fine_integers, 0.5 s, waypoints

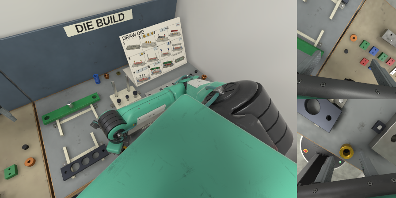R 334 -134 59, -1 0 -100, 52 -85 -1, 54. L 600 141 253, 0 0 -100, -15 99 0, 110. Base. Head -47 53. Camera 106 -55 685, 41 -44 -80, -73 -69 0
33365,-13368,5875,-30231,-8457,157,5392,59977,14134,25343,2407,-31319,-39,11000,0,0,0,-8158,9212

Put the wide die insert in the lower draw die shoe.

33191,-13196,2548,-30218,-8457,122,5392,59981,14141,25328,2408,-31318,-48,11000,-8,1,2,-8131,9199
